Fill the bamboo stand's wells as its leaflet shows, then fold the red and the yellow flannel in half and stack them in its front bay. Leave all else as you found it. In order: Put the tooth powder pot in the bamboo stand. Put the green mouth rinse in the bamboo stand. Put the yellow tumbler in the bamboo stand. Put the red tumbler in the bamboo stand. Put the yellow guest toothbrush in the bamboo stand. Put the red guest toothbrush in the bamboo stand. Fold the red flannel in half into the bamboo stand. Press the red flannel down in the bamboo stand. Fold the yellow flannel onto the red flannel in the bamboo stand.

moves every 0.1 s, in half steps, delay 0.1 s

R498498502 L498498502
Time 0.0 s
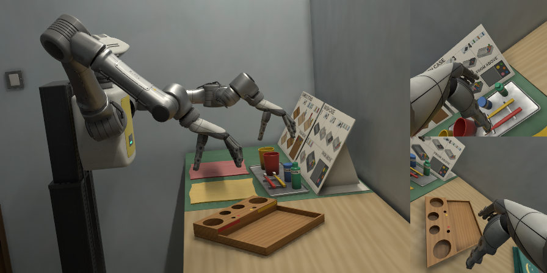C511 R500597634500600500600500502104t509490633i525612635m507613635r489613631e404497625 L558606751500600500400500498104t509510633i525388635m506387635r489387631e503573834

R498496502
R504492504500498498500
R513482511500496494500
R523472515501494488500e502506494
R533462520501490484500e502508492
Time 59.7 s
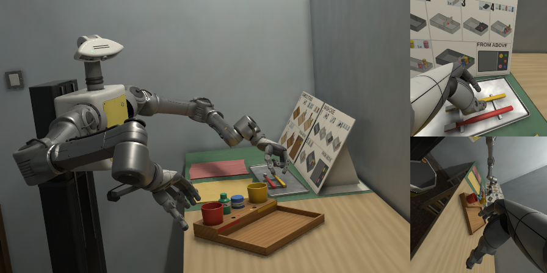C511 R478610569548587507513485598104t509490633i525612635m506613635r489613631e385573591 L559642758497577436401488490014t515470634i516429635m507453581r489457571e487591863

hold
L498498500
hold
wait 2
L487494511504502500500
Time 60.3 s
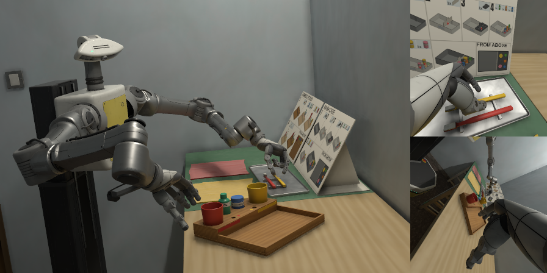C511 R477610569548587507513485598104t509490633i525612635m506613635r489613631e384573591 L559642758497577437401488490014t515470634i516429635m507453581r489457571e487591863

L473492523512502501500
L460492532516502501500
L456496536518504503500
L462502532516504503500
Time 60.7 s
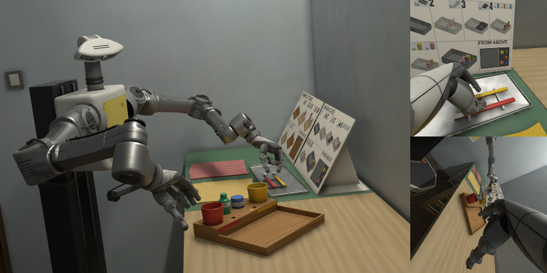C511 R477610569548587507513485598104t509490633i525612635m506613635r489613631e384573591 L553641763496582443401489490014t515470634i516429635m507453581r489457571e486588866

L473506523514502503500
L485504513
L494500504
hold
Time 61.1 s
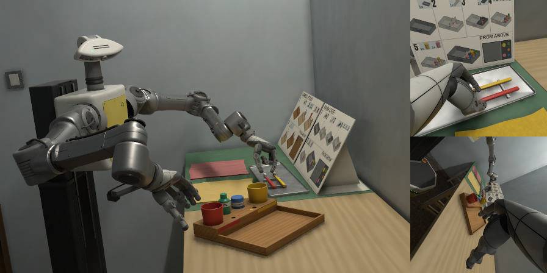C511 R477610569548587507513485598104t509490633i525612635m506613635r489613631e385573591 L548642767494586450401488490014t515470634i516429635m507453581r489457571e484585868

hold
L510494493496500500500
L525492483494500500500
L535494474492500500500e523508473
L540498470490498498500e524514469
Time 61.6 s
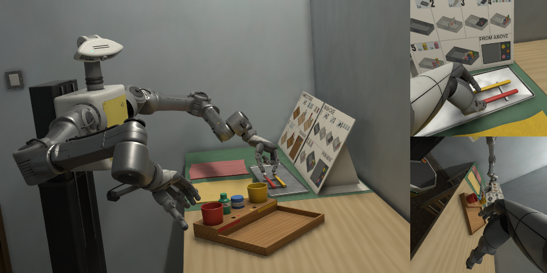C511 R477610569548587507513485598104t509490633i525612635m506613635r489613631e385573591 L551642765494585448401488491014t515470634i516429635m507453581r489457571e485585867

L533504474492498498500
L525506483494498498500
L512504493
hold
